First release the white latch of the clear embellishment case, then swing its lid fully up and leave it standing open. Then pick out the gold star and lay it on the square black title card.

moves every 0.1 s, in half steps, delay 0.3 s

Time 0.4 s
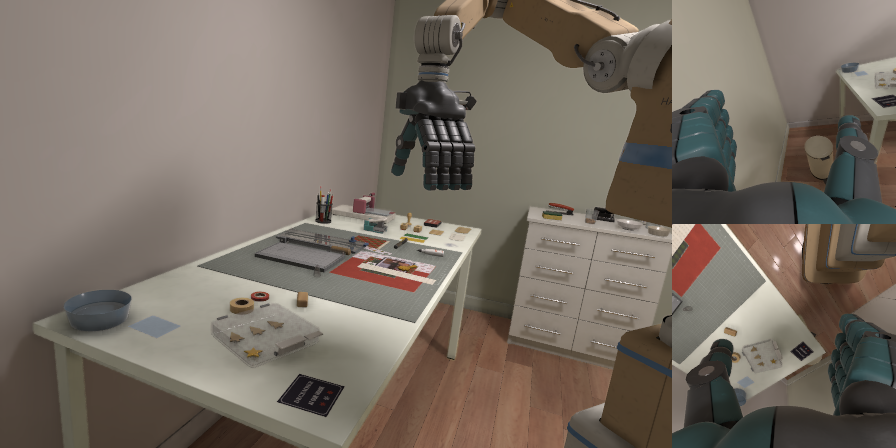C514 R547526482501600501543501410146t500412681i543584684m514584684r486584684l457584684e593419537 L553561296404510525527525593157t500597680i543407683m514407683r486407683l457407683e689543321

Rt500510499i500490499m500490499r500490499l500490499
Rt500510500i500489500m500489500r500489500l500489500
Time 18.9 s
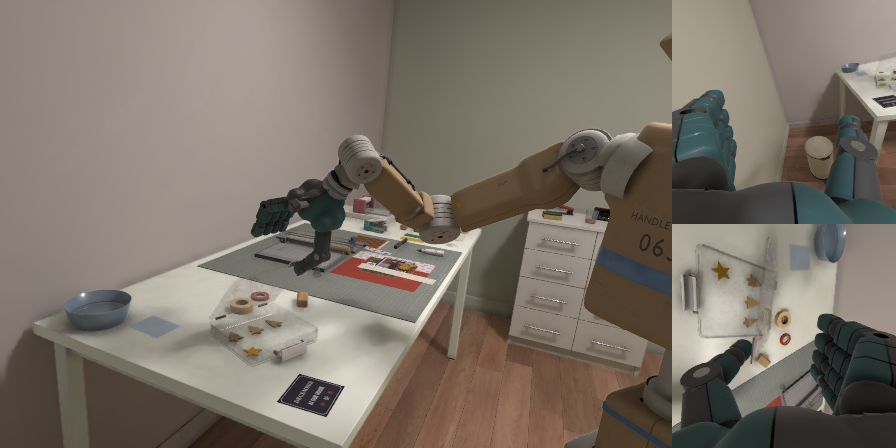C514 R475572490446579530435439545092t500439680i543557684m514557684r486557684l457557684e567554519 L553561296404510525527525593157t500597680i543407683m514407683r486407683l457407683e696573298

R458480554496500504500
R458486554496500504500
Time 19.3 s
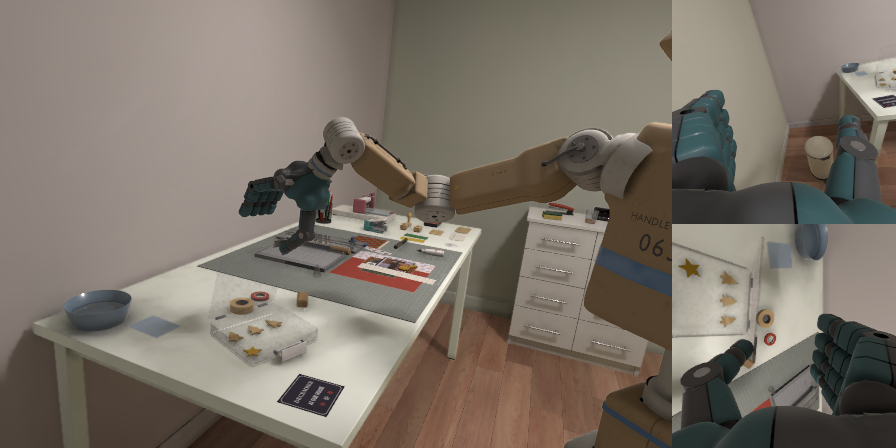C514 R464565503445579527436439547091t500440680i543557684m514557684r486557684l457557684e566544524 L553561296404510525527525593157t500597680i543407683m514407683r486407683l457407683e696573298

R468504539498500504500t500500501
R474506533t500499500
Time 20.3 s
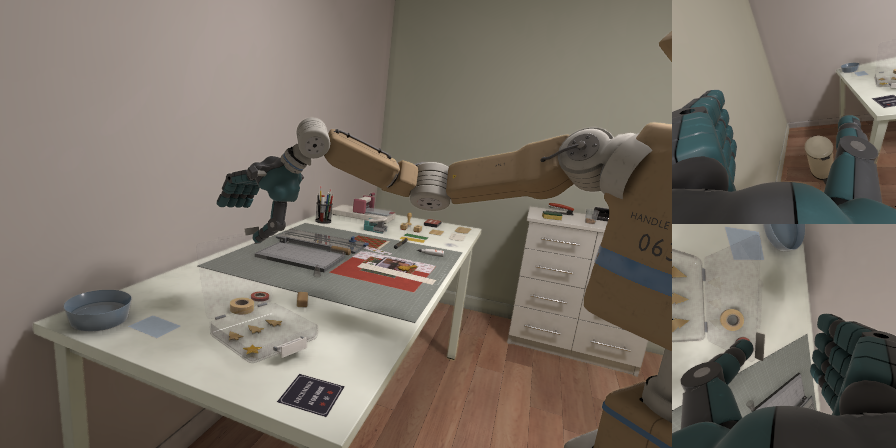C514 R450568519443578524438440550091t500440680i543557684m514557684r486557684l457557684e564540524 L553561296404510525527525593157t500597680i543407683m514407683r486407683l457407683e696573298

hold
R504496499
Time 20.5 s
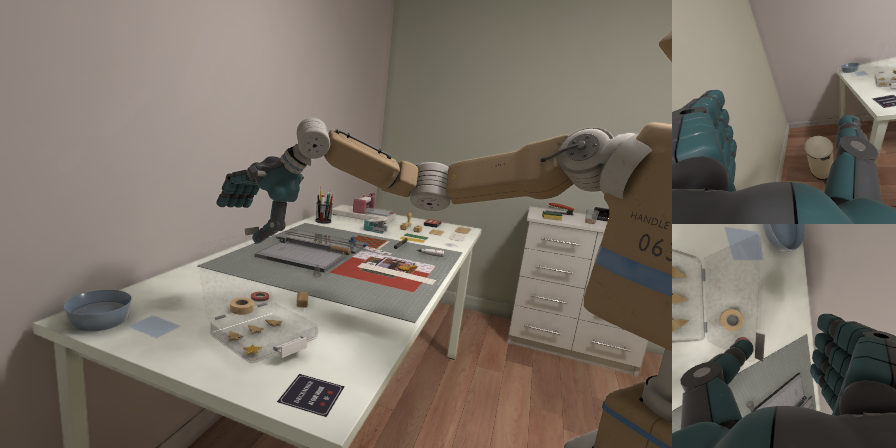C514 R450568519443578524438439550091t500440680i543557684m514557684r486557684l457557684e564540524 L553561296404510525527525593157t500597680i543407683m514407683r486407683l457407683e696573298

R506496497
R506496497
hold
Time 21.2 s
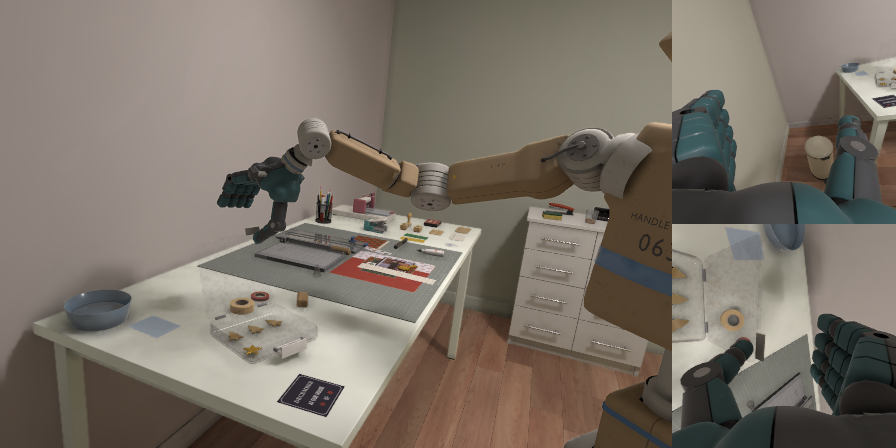C514 R450568519443578524439439550091t500440680i543557684m514557684r486557684l457557684e564540524 L553561296404510525527525593157t500597680i543407683m514407683r486407683l457407683e696573298

R543492440493510493500i500488500m500488500r500488500l500488500
R549490426492512491500i500488500m500488500r500488500l500488500
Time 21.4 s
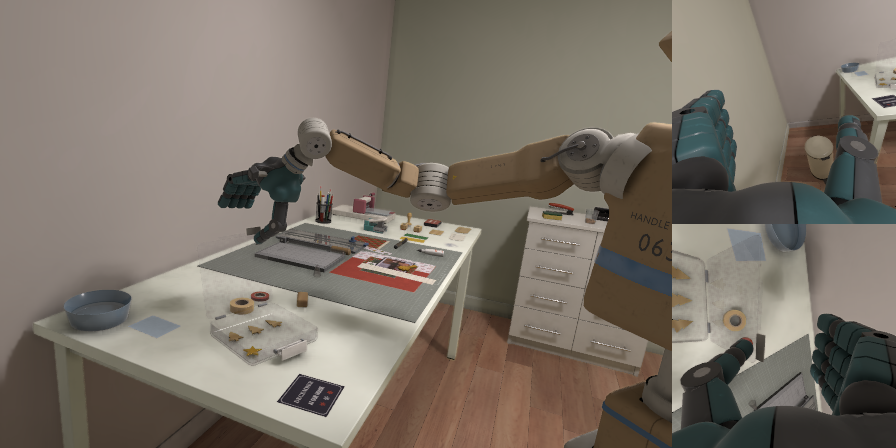C514 R452567516444579524439440552090t500440680i543555684m514555684r486555684l457555684e564541524 L553561296404510525527525593157t500597680i543407683m514407683r486407683l457407683e696573298

R549494423492512491500i500488500m500488500r500488500l500488500
R542504428489514488500i500488500m500488500r500488500l500488500
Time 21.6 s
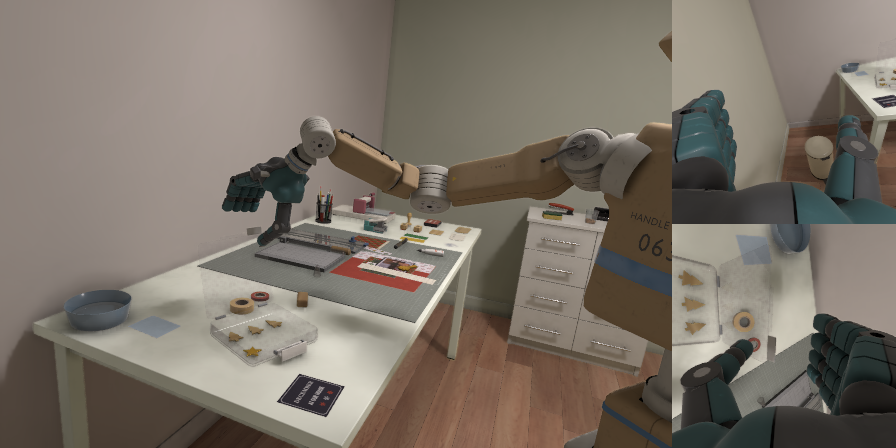C514 R456567510446581524439443556082t500440680i543547684m514547684r486547684l457547684e564542522 L553561296404510525527525593157t500597680i543407683m514407683r486407683l457407683e696573298

R530518433486518485500i500488500m500488500r500488500l500488500
R516534441485522484500i500488500m500488500r500488500l500488500
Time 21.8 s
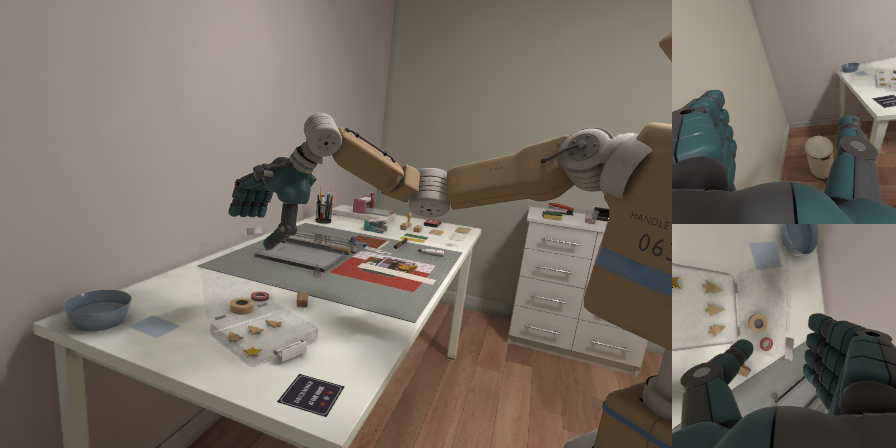C514 R462567500451584524441447561073t500440680i543539684m514539684r486539684l457539684e562544519 L553561296404510525527525593157t500597680i543407683m514407683r486407683l457407683e696573298

R506548445483522483500t500503500i500499500m500499500r500499500l500499500
R501556446483524483500t500512500i500498499m500498499r500498499l500498499
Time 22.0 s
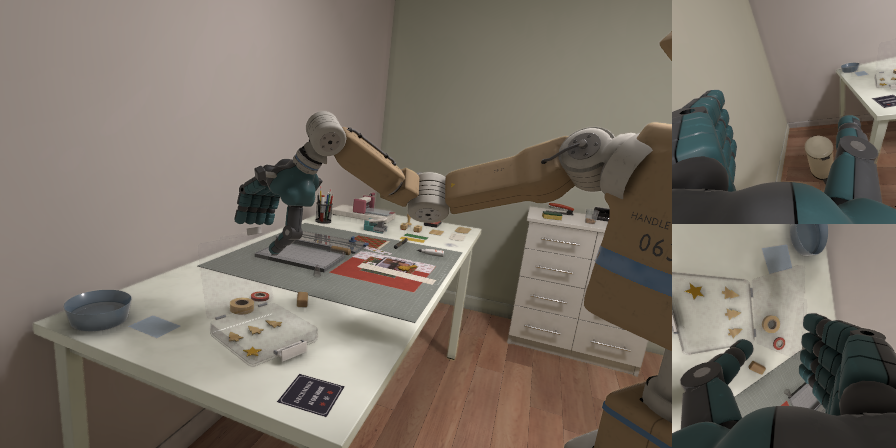C514 R464569494455586523442452566068t500440680i543533684m514533684r486533684l457533684e560547514 L553561296404510525527525593157t500597680i543407683m514407683r486407683l457407683e696573298

R500556448482526484500t500505500i500496500m500496500r500496500l500496500
R501558446482526484500t500509500i500495500m500495500r500495500l500495500
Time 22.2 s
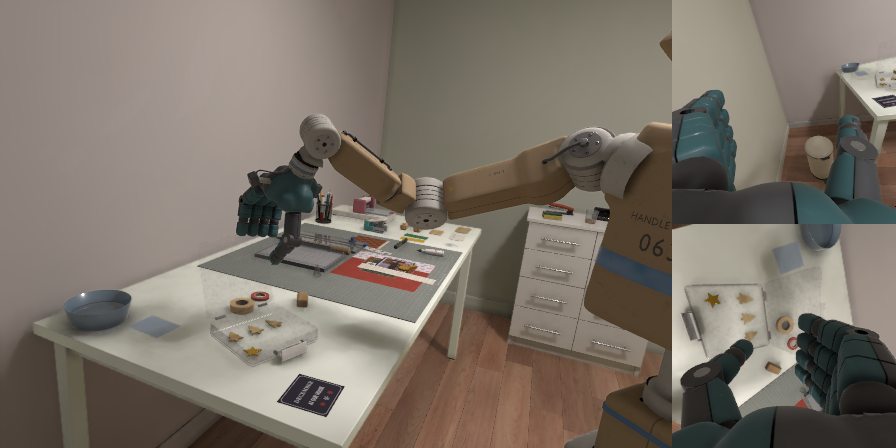C514 R465576487465591521447462576063t500440680i543529684m514529684r486529684l457529684e557549506 L553561296404510525527525593157t500597680i543407683m514407683r486407683l457407683e696573298

R500558448481526483500t500511500i500496500m500496500r500496500l500496500
R500560448481526483500t500512500i500497500m500497500r500497500l500497500
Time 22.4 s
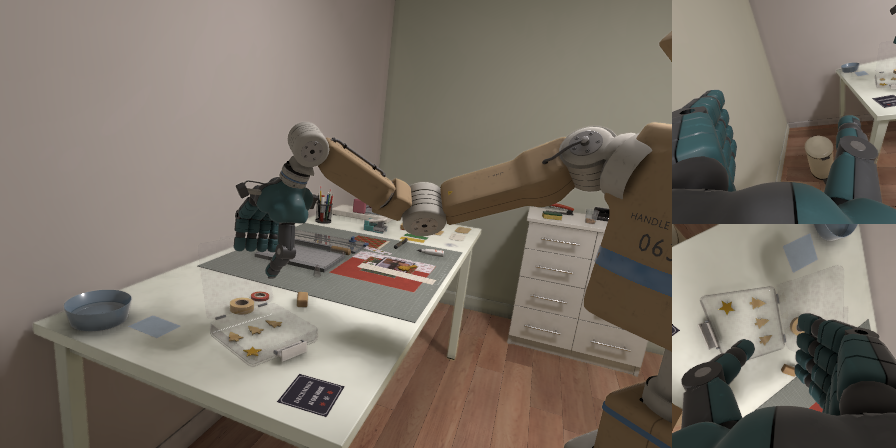C514 R465581483471594519451469581058t500445680i543528683m514528683r486528683l457528683e555550499 L553561296404510525527525593157t500597680i543407683m514407683r486407683l457407683e696573298

R500558448482524484500t500512500
R501558449482524484500t500512500
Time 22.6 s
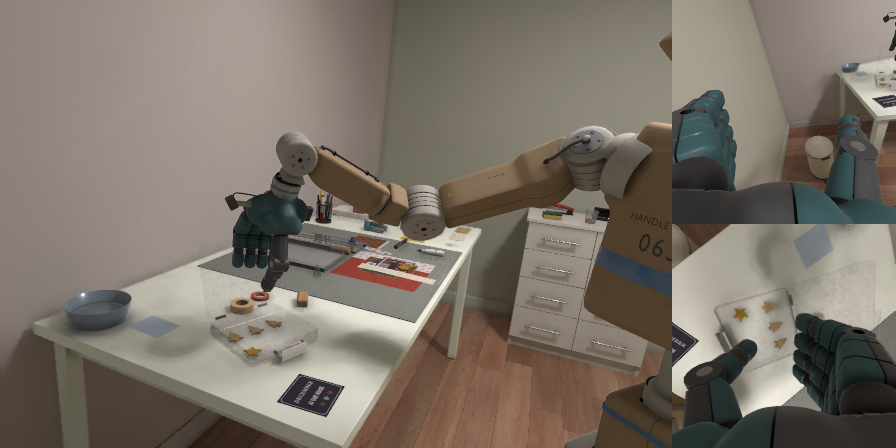C514 R465590475481597513460480589049t500450680i543525683m514525683r486525683l457525683e553550493 L553561296404510525527525593157t500597680i543407683m514407683r486407683l457407683e696573298

R500552453483522485500t500512500
R500548462486520488500t500512500
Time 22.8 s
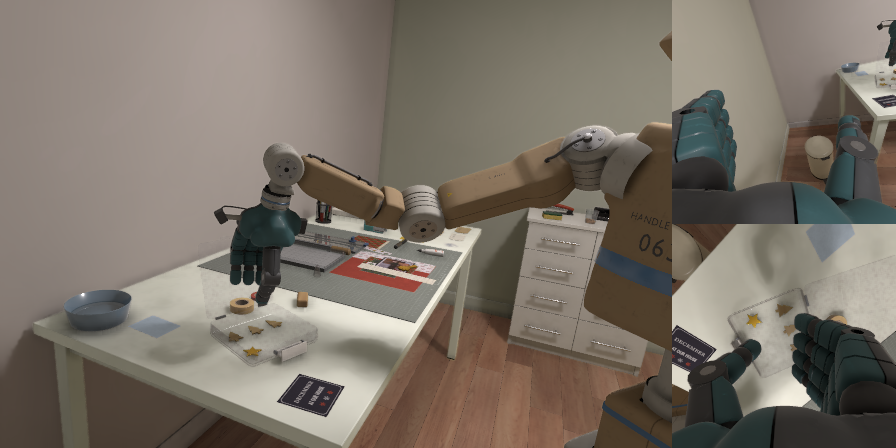C514 R464596471487599510465486593043t500455680i543524683m514524683r486524683l457524683e551549487 L553561296404510525527525593157t500597680i543407683m514407683r486407683l457407683e696573298

R501544472488518490500t500512500
R503538486492512494500t500504499i500498500m500498500r500498500l500498500
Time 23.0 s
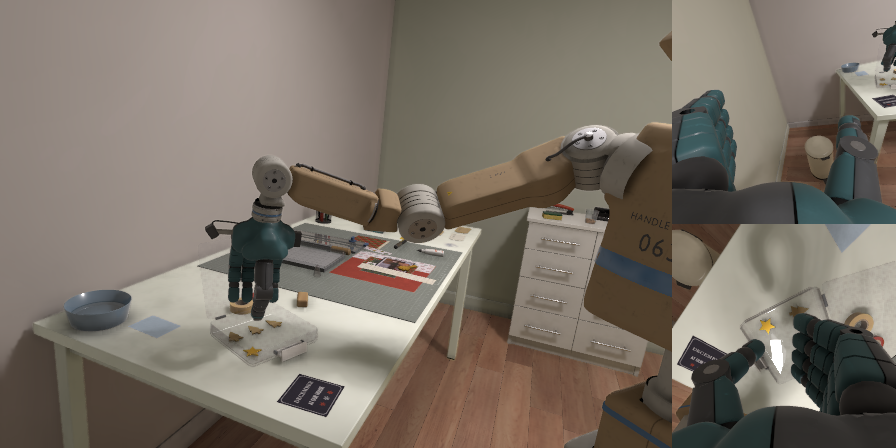C514 R464602466494600504473494596037t500460681i543523683m514523683r486523683l457523683e549547481 L553561296404510525527525593157t500597680i543407683m514407683r486407683l457407683e696573298

R504528496494508497500t500511497i500495499m500495499r500495499l500495499
R504514502t500504500i500500501m500500501r500500501l500500501
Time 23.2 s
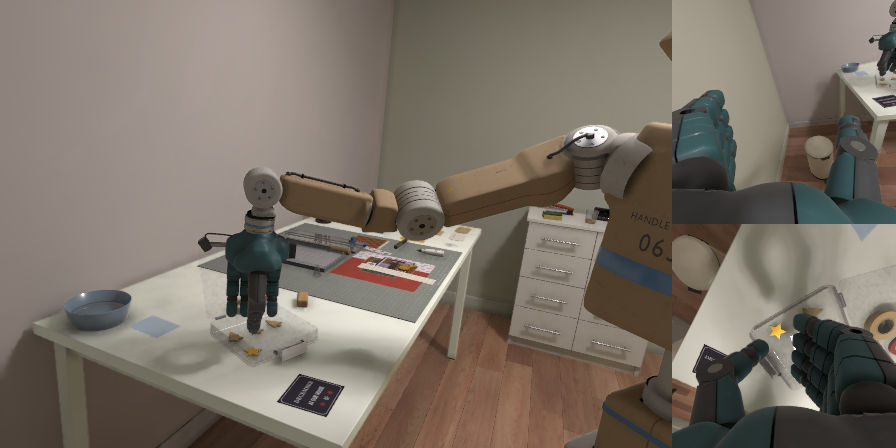C514 R464607462499600500480500598031t500466681i543523683m514523683r486523683l457523683e547544477 L553561296404510525527525593157t500597680i543407683m514407683r486407683l457407683e697573298

R504500502t500504500i500501500m500501500r500501500l500501500
Rt500501500i500501500m500501500r500501500l500501500
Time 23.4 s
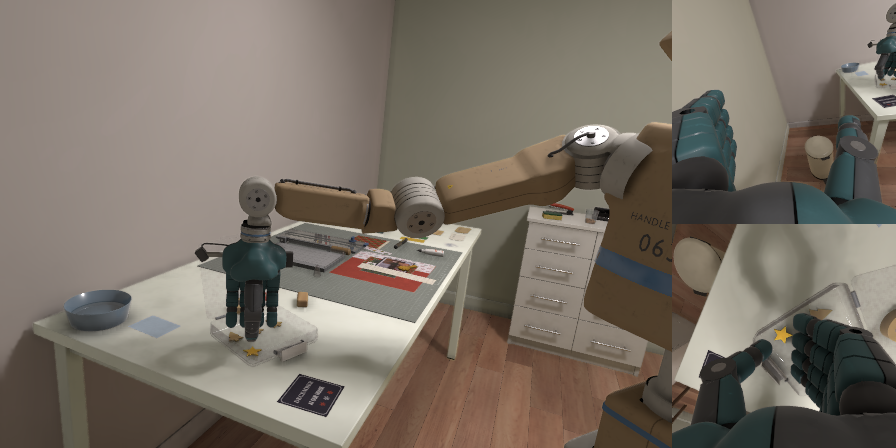C514 R464612461501600498483502599024t500471679i543521683m514521683r486521683l457521683e546543475 L553561296404510525527525593157t500597680i543407683m514407683r486407683l457407683e697573298

Rt500501501i500501500m500501500r500501500l500501500
Ri500501500m500501500r500501500l500501500
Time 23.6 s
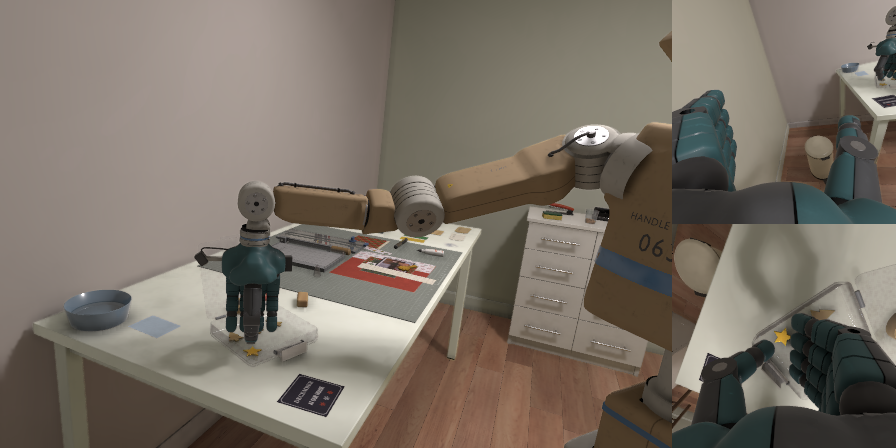C514 R464612461500600498483502599023t500473680i543521684m514521684r486521684l457521684e546543475 L553561296404510525527525593157t500597680i543407683m514407683r486407683l457407683e697573298

hold
Rt500501500
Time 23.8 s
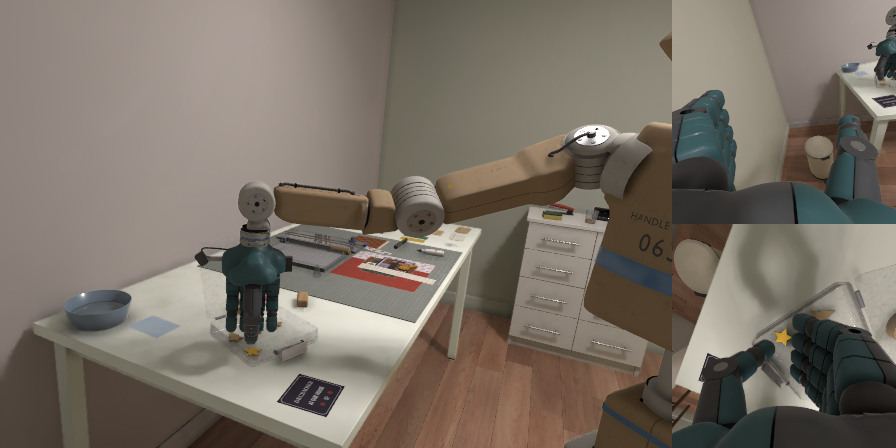C514 R464612461500600498483502599024t500473680i543522683m514522683r486522683l457522683e546543475 L553561296404510525527525593157t500597680i543407683m514407683r486407683l457407683e697573298

R508496503
hold
R506496503
hold
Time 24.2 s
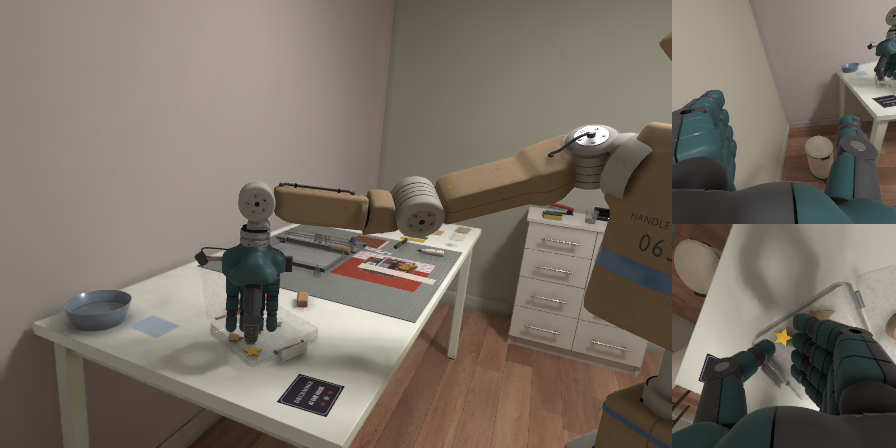C514 R464612461500600498483502599024t500473680i543523683m514523683r486523683l457523683e547544476 L553561296404510525527525593157t500597680i543407683m514407683r486407683l457407683e697573298

hold
R508506500500502500500
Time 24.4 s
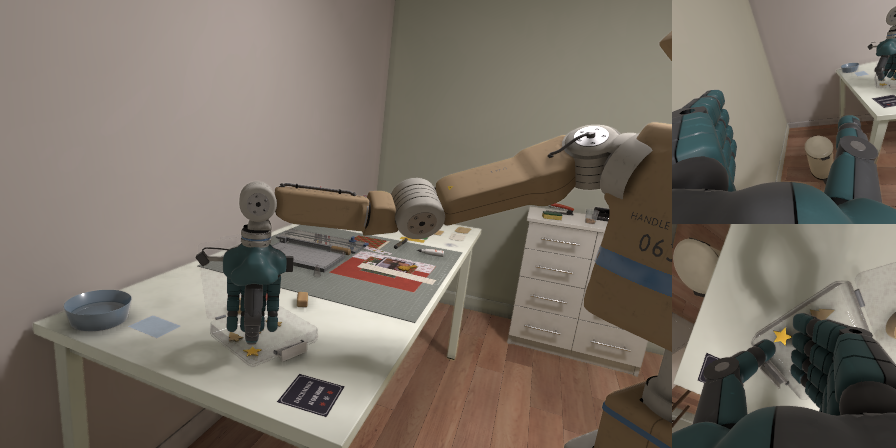C514 R464612462500600498483502599024t500474680i543523683m514523683r486523683l457523683e547544476 L553561296404510525527525593157t500597680i543407683m514407683r486407683l457407683e697573298

R511516500500504500500
R511526500499506499500
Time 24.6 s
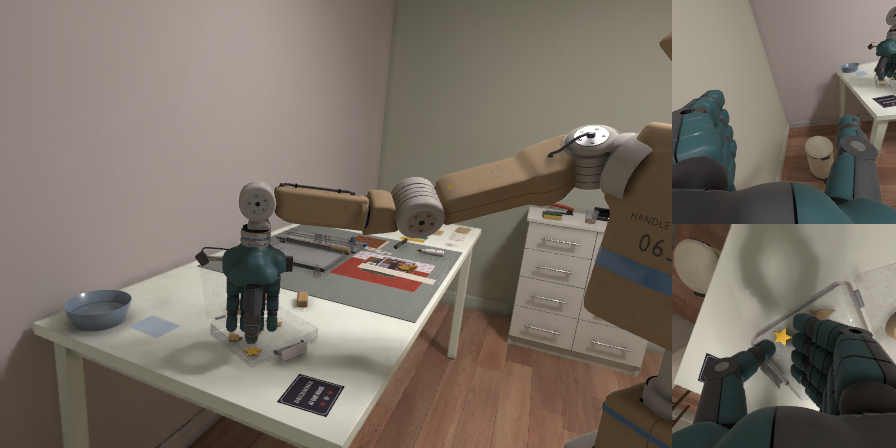C514 R464612462500600498483502599023t500474680i543523683m514523683r486523683l457523683e547544476 L553561296404510525527525593157t500597680i543407683m514407683r486407683l457407683e697573298

R510526502
R508522500500502500500
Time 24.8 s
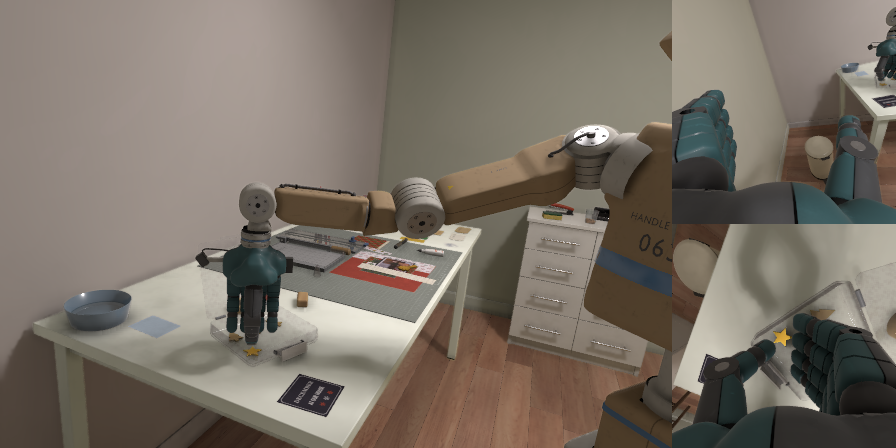C514 R465615462500600498485502599023t500474680i543523683m514523683r486523683l457523683e547545476 L553561296404510525527525593157t500597680i543407683m514407683r486407683l457407683e697573298

R507516499
R507512499
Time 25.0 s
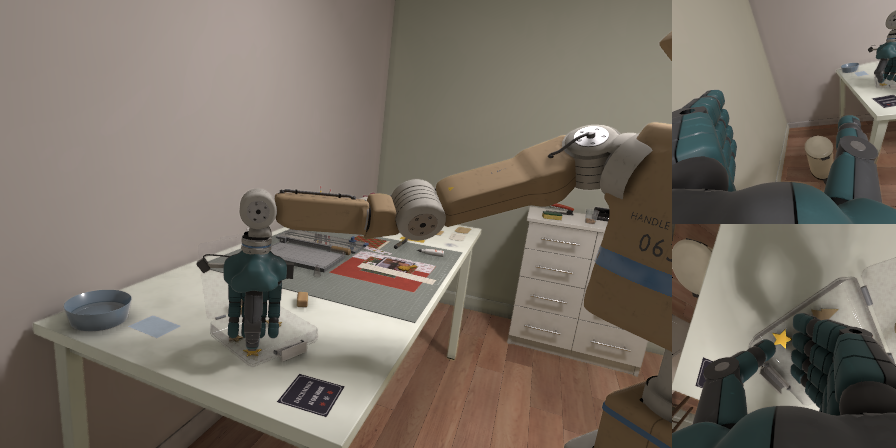C514 R465617462501600497486503599023t500474680i543523683m514523683r486523683l457523683e547545475 L553561296404510525527525593157t500597680i543407683m514407683r486407683l457407683e697573298

R507510502
R507510502
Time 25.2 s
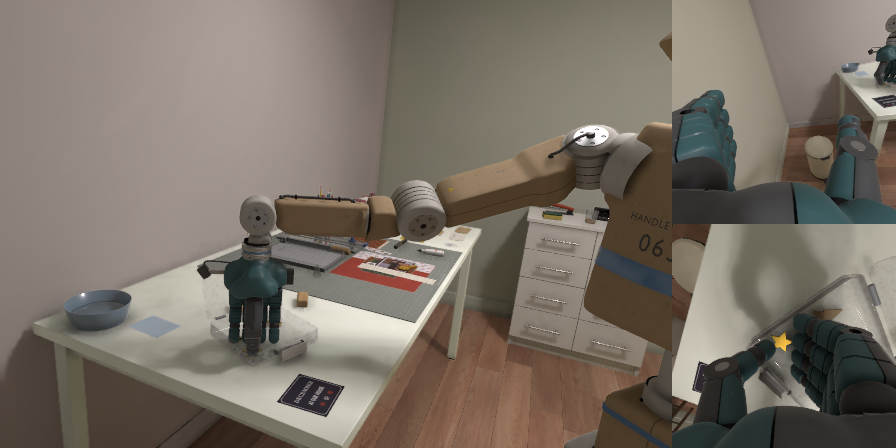C514 R465620461501600498486503599023t500474680i543523683m514523683r486523683l457523683e547545474 L553561296404510525527525593157t500597680i543407683m514407683r486407683l457407683e697573298

hold
hold
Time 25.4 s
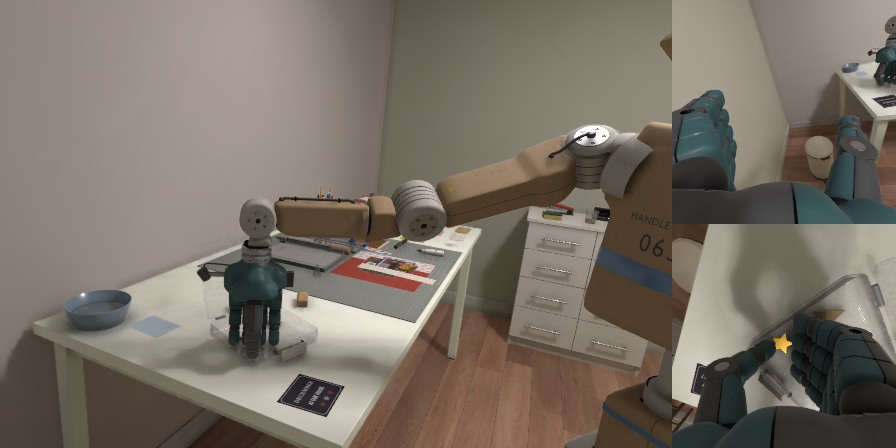C514 R465620461501600498486502599023t500474680i543522683m514522683r486522683l457522683e547544474 L554561296404510525527525593157t500597680i543407683m514407683r486407683l457407683e697573298

hold
Rt500502500i500498500m500498500r500498500l500498500
